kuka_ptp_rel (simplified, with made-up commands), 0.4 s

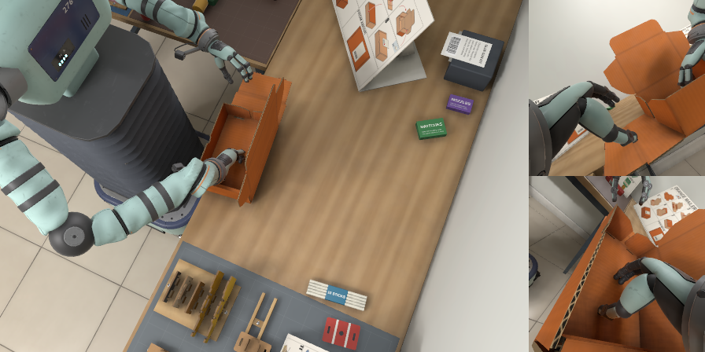R joints 52 36 -71 89 84 -47 -13, 426 -29 14, 0 1 -100, 18 98 1, 53, tips 13 7 104, 18 72 105, 4 72 105. L joints -28 12 -9 122 60 -15 -28, 350 192 80, 60 -36 -71, -77 -3 -63, 60, tips 13 -3 104, 18 -76 105, 3 -76 105. Torso joints 265. Base. Camera 808 -354 1212, -23 27 -94, 90 43 -9

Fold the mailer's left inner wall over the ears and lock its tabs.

R: GRIP(54.0)
R: SET_middle({middle_x 0.1, middle_y 1.0, middle_z 0.9})
L: PTP_REL {A1 -1.79, A2 1.00, A3 -6.03, A4 -5.76, A5 -10.94, A6 20.34, A7 -13.81}
